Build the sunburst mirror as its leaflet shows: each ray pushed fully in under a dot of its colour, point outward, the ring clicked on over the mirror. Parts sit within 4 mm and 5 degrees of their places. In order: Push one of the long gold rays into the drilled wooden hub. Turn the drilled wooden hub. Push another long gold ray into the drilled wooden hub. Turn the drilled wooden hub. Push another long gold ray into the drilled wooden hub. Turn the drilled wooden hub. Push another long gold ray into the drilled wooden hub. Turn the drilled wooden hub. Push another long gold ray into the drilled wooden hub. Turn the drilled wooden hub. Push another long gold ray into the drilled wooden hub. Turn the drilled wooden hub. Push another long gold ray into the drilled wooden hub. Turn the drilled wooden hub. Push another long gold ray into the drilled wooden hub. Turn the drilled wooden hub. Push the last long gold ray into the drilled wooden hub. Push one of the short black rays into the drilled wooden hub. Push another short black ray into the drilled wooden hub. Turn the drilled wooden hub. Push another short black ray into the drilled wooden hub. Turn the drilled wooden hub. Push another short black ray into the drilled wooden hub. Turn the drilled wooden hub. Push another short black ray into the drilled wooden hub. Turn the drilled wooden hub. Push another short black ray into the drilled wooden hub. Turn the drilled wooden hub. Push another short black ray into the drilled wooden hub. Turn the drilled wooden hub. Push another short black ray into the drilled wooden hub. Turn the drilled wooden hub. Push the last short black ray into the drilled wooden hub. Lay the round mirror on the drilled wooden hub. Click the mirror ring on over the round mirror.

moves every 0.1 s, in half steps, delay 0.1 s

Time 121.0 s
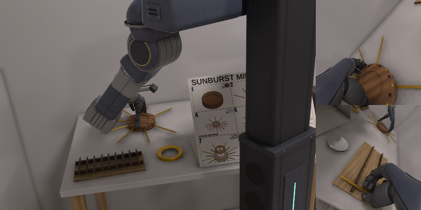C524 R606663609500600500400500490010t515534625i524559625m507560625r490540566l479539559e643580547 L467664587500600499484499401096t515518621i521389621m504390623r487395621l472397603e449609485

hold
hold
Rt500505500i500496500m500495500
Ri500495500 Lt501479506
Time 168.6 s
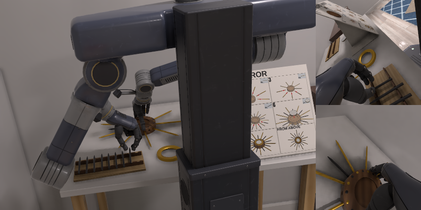C524 R467663579500600496475504597096t515483620i521611622m504610624r488606621l472601604e550592553 L461659518500600500401500487010t515466624i524440626m506441626r490459566l479461559e420627445

L502524492
L501518498
L500512500
hold
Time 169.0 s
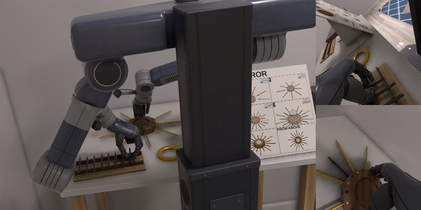C524 R467663579500600496475504597096t515483620i521611622m504610624r488606621l472601604e550592553 L461663516500600500401500488010t515466624i524440626m506441626r490459566l479461559e421627443

hold
Lt500496500i500505500m500505500
Lt500495500m500506500
Ri499485505m501493501r499497501 Li500506500m500506500
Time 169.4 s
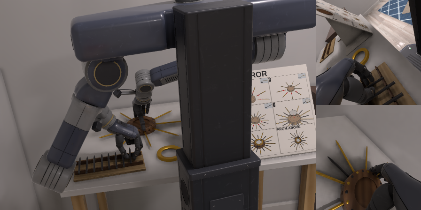C524 R467663579500600496475504597096t515483620i521611622m504610624r488606621l472601604e550592553 L461664516500600500401500488004t515463625i524444626m506445626r490459566l479461559e421627443

Lt500499500i500506500m500506500
Lt501495498i499503499m500503498r500500499
Lt501490497i499504498m499504497r500500497l500500498
Lt502484494i498504497m499505496
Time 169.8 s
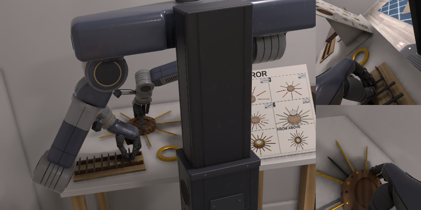C524 R467663579500600496475504597096t515483620i521611622m504610624r487605622l472601604e550592553 L461664516500600500401500488002t515463625i524446626m507446626r490459565l479461559e421627443

Lt501486495r500500497l500500497
Lt501486495i498507497m500507497r500500497
Lt501488496l501500498
Lr499500497l501499498
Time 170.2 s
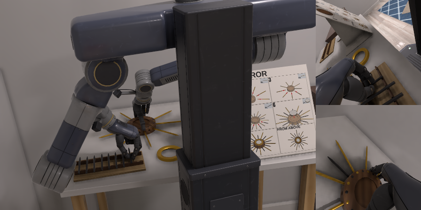C524 R467663579500600496475504597096t515483620i521611622m504610624r487605622l472601604e550592553 L461664516500600500401500488001t515462624i523445625m507446626r491459561l479460556e421627443

Rr501498500
R502508497503494499500 L503492499t501487496r500500497l500500498
R502508497502488501500 L501482503i499507498l500500498
R501508498502482501500 L495468513499496502500r500499497l500500498
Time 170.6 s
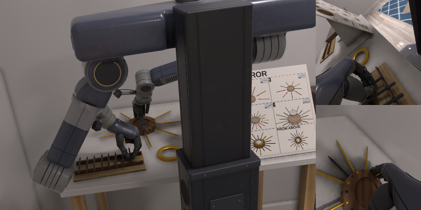C524 R467663579501600496471504596096t516483620i521611622m504610624r487605621l472601604e551592553 L461662516500600500401500488001t515462624i523445625m507446626r490460559l479460554e421627444

R503508499502478501500t496514503r501497501 L488458525499490502500
R503506499502474501500 L482464536500478504500l500499498
R503506499502472501500t493515503 L481480542499468506500
R504508500503470502500e522492505 L480490544499464506500r500499499
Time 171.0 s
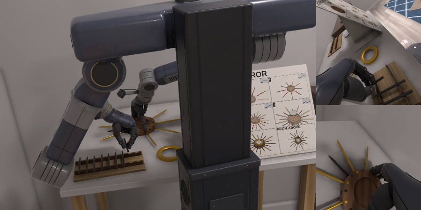C524 R466663579501600496453504588096t517482620i521610622m504609624r488604622l472601604e555591554 L456655525497600499405497470001t515462624i524446626m507446626r490459557l478459551e419627450

R505508498503468502500t492509502i500489504m501497501r501500500e522492505 L479496546499464506500
R506508501503466502500t494504500i501492503m500498501r500501500 L478498547498464508500
R505508503503466502500 L478500547496464507500
R505508503503470502500 L478502547497464505500
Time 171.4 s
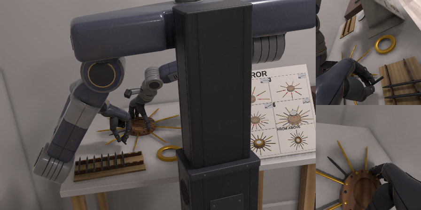C524 R466663579501600496435503576096t516480619i521609623m504608624r488604622l472601604e559589555 L452655534494600495415492448001t515462624i524446626m507446626r490458556l478459551e418627455

R506508501502472501500 L479502546499464506500
R506506501502472501500 L479500546499464506500
R504506500502476501500 L478500547497464505500
R503506502502480501500 L478502547495464504500
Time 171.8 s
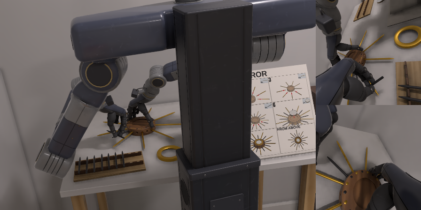C524 R466663579501600496423503563096t516480619i521609623m504608625r488605622l472601604e561588556 L447655544492599490432487427001t515462624i524446626m507446626r490458556l478459551e417627462

R503506502501484503500t496507502i500494502e503494502 L478502547495464504500
L478502547495464504500
R504506500502496501500 L477502545495464504500
L477502545495464504500
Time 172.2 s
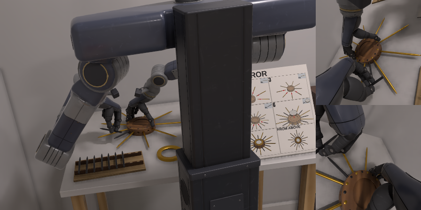C524 R466663579501600496419503558096t516480619i521609623m504608625r488605622l472601604e562587556 L441656556493598483458481411001t515462624i524446626m507446626r490458556l478459551e415625470

L476500546495466504500
L478502547495466504500
L480504548495464504500e493480546
L484506549495464502500e494480547
